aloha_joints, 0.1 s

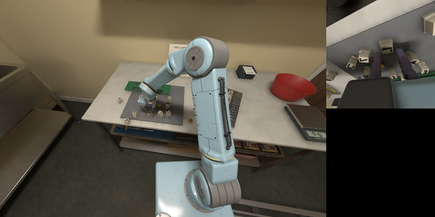R joints -7 37 31 110 -40 47 -118, 475 238 867, 0 1 -100, 32 95 1, 33. Torso joints 468. Base. Camera 16 182 1450, 63 -2 -78, -4 -100 0
[-0.124, 0.645, 0.543, 1.927, -0.703, 0.812, -2.066, 0.45, 0.468, 0.000, 0.000, 0.000]

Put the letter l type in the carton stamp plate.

[-0.130, 0.649, 0.536, 1.932, -0.703, 0.800, -2.046, 0.45, 0.468, 0.000, 0.000, 0.000]
